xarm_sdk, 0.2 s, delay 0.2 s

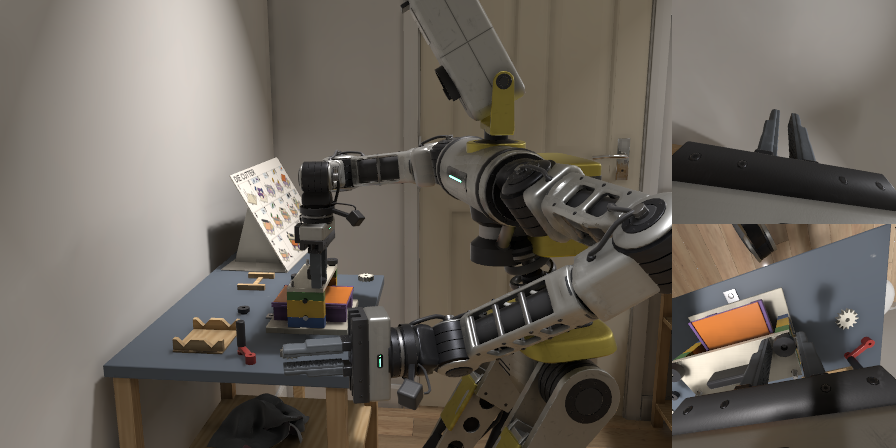R 351 -144 115, 0 0 -100, 32 95 0, 33. L 429 369 169, 100 0 0, 0 0 100, 13. Base. Camera 457 1155 511, -11 -97 -21, -99 11 -2
right.set_servo_cartesian([350.7, -143.7, 115.1, 179.9, 0.1, 161.4])
right.set_gripper_position(256)
left.set_servo_cartesian([428.9, 369.1, 169.0, 90.0, 0.0, 90.2])
left.set_gripper_position(101)
base.move(0.0, 0.0, 0.0)

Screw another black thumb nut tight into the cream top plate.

right.set_servo_cartesian([350.9, -143.9, 115.4, 179.9, 0.2, 217.6])
